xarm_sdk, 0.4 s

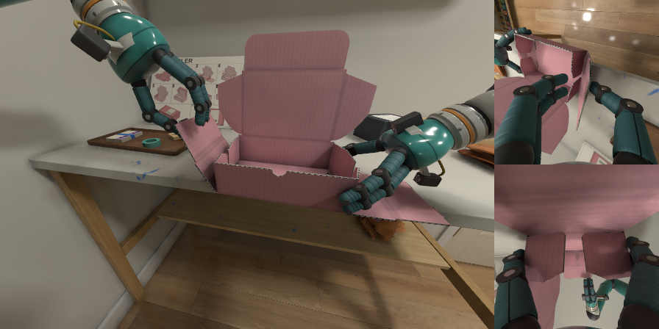R 479 -85 831, 1 81 -58, -100 1 0, 126, tips 0 -84 141, 12 79 144, -12 84 141. L 444 171 922, 11 -52 -85, -7 85 -52, 30, tips 0 26 146, 12 -21 146, -12 -21 147. Base. Head 12 28. Camera 191 20 988, 86 18 -47, 21 -98 0
right.set_servo_cartesian([479.0, -85.2, 830.9, -179.8, 54.4, -90.6])
right.set_gripper_position(850)
right.move_thumb(0.0, -83.7, 140.6)
right.move_index(11.5, 78.7, 144.0)
right.move_middle(-11.5, 84.5, 140.6)
left.set_servo_cartesian([444.1, 171.4, 922.4, -148.4, 3.4, -173.4])
left.set_gripper_position(202)
left.move_thumb(0.0, 26.5, 145.8)
left.move_index(11.5, -20.6, 146.4)
left.move_middle(-11.5, -20.7, 146.8)
base.move(0.0, 0.0, 0.0)
head.move(12.0, 27.9)

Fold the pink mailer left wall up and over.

right.set_servo_cartesian([479.0, -85.6, 830.6, -179.8, 54.4, -90.5])
right.move_thumb(0.0, -81.5, 141.1)
right.move_index(11.5, 76.7, 145.3)
right.move_middle(-11.5, 82.2, 140.9)
left.set_servo_cartesian([470.2, 237.3, 908.9, -138.0, 5.2, -176.0])
left.set_gripper_position(259)
left.move_thumb(0.0, 29.1, 145.4)
left.move_index(11.5, -26.9, 146.4)
left.move_middle(-11.5, -26.8, 146.8)
